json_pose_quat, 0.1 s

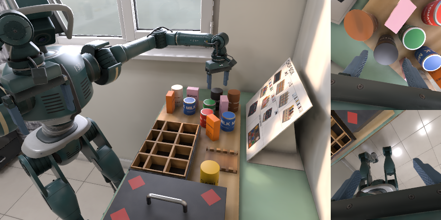R 314 -161 342, 0 0 -100, 0 -100 0, 110. L 413 576 142, 1 1 -100, -58 -82 -1, 73. Base. Camera 832 -353 638, -53 66 -53, 80 60 -5
{"right": {"position": [0.314, -0.161, 0.342], "rotation": [0.000, 1.000, 0.000, 0.000], "gripper": 0.110}, "left": {"position": [0.413, 0.576, 0.142], "rotation": [0.005, -0.953, 0.302, -0.004], "gripper": 0.073}, "base": [0.000, 0.000, 0.000]}

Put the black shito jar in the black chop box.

{"left": {"position": [0.414, 0.576, 0.136], "rotation": [0.005, -0.942, 0.335, -0.004]}}
